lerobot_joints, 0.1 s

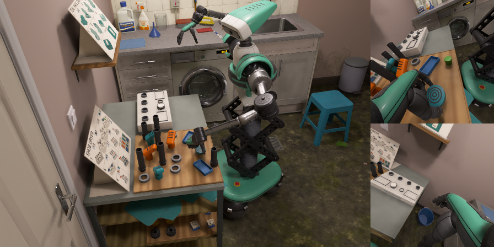R joints 84 114 -45 131 -69 73 -153, 340 -346 360, 1 20 -98, 100 0 1, 96, tips 15 -12 123, 21 106 124, 4 106 125, -13 107 122, -28 104 102. L joints 57 89 -73 96 129 -63 -70, 366 385 43, -22 -10 -97, -45 89 1, 36, tips 15 -11 125, 15 -80 125, 7 -44 69, -10 -40 62, -21 -39 56. Torso joints 255. Base. Camera 503 1637 1118, -4 -81 -58, -99 9 -6
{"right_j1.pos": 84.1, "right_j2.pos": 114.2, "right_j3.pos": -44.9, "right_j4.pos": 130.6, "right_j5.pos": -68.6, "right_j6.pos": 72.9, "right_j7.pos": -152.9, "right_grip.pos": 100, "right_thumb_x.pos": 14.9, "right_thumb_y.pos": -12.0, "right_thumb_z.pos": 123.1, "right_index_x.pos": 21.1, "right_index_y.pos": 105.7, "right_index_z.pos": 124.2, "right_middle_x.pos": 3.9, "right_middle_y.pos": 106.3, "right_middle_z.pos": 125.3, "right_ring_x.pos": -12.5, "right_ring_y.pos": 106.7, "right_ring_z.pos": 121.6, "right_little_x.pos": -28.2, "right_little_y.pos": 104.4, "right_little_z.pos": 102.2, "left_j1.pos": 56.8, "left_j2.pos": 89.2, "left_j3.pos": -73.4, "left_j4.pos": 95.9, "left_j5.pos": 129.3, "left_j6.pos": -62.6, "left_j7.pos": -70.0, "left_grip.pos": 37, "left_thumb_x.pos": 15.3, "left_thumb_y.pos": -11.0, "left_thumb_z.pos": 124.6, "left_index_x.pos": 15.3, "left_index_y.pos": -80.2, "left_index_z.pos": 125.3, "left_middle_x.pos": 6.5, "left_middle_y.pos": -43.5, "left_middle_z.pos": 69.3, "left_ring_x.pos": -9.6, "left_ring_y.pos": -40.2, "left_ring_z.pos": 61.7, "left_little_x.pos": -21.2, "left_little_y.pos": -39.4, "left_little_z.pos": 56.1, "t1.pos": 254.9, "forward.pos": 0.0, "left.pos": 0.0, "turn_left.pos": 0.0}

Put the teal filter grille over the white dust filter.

{"right_j1.pos": 84.0, "right_j2.pos": 114.1, "right_j3.pos": -44.9, "right_j4.pos": 130.5, "right_j5.pos": -68.7, "right_j6.pos": 72.9, "right_j7.pos": -152.8, "right_grip.pos": 100, "right_thumb_x.pos": 14.9, "right_thumb_y.pos": -12.0, "right_thumb_z.pos": 123.1, "right_index_x.pos": 21.1, "right_index_y.pos": 105.6, "right_index_z.pos": 124.2, "right_middle_x.pos": 3.9, "right_middle_y.pos": 106.3, "right_middle_z.pos": 125.3, "right_ring_x.pos": -12.6, "right_ring_y.pos": 106.7, "right_ring_z.pos": 121.6, "right_little_x.pos": -28.2, "right_little_y.pos": 104.3, "right_little_z.pos": 102.2, "left_j1.pos": 59.2, "left_j2.pos": 86.1, "left_j3.pos": -70.4, "left_j4.pos": 99.6, "left_j5.pos": 124.9, "left_j6.pos": -63.6, "left_j7.pos": -60.9, "left_grip.pos": 22, "left_thumb_x.pos": 15.3, "left_thumb_y.pos": -15.0, "left_thumb_z.pos": 124.6, "left_index_x.pos": 15.6, "left_index_y.pos": -76.4, "left_index_z.pos": 125.2, "left_middle_x.pos": 6.5, "left_middle_y.pos": -43.5, "left_middle_z.pos": 68.7, "left_ring_x.pos": -9.6, "left_ring_y.pos": -41.2, "left_ring_z.pos": 60.8, "left_little_x.pos": -21.2, "left_little_y.pos": -40.4, "left_little_z.pos": 55.2, "t1.pos": 254.9, "forward.pos": 0.1, "left.pos": -0.1, "turn_left.pos": 0.0}
